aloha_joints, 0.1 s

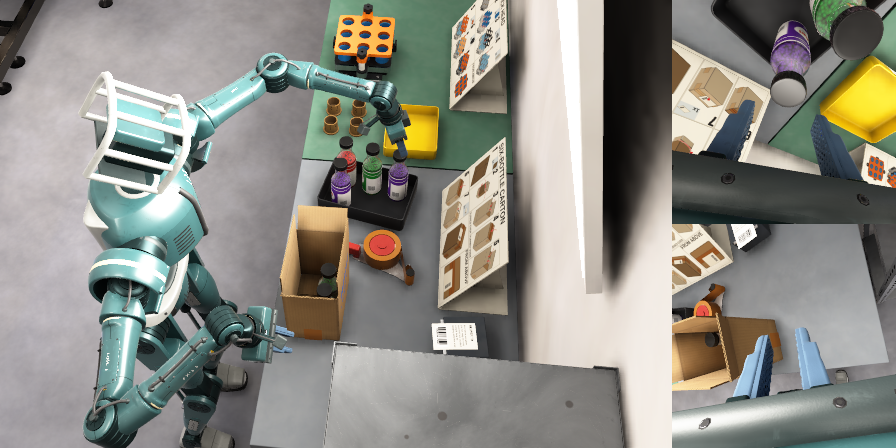R joints 73 84 -45 126 98 -79 49, 409 -295 1222, 48 30 -82, 0 -94 -35, 24. L joints 100 48 -105 62 91 -73 -148, 618 420 1093, 26 8 -96, -31 95 0, 56. Torso joints 497. Base. Camera 631 -1033 2703, -8 58 -81, 99 11 -2
[1.747, 0.845, -1.827, 1.081, 1.590, -1.283, -2.583, 0.51, 1.266, 1.462, -0.791, 2.196, 1.711, -1.381, 0.857, 0.22, 0.497, 0.000, 0.000, 0.000]

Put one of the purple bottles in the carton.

[1.687, 0.847, -1.823, 1.080, 1.572, -1.227, -2.575, 0.51, 1.266, 1.463, -0.791, 2.195, 1.712, -1.380, 0.856, 0.22, 0.497, 0.000, 0.000, 0.000]
